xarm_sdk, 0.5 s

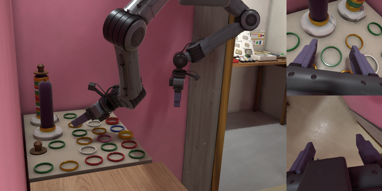R 80 -215 38, 0 0 -100, 0 -100 0, 94. L 435 191 61, 81 -13 -58, -16 -99 0, 72. Base. Camera 28 1309 519, 14 -95 -29, -99 -15 3
right.set_servo_cartesian([79.7, -215.0, 38.4, -180.0, 0.0, 0.0])
right.set_gripper_position(850)
left.set_servo_cartesian([434.8, 190.7, 61.1, -179.7, -54.7, -9.8])
left.set_gripper_position(651)
base.move(0.0, 0.0, 0.0)

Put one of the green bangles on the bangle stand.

right.set_servo_cartesian([79.8, -214.9, 38.8, -180.0, 0.0, 0.0])
left.set_servo_cartesian([439.8, 190.1, 50.7, -179.5, -55.0, -10.2])
base.move(-0.1, 0.1, 0.0)
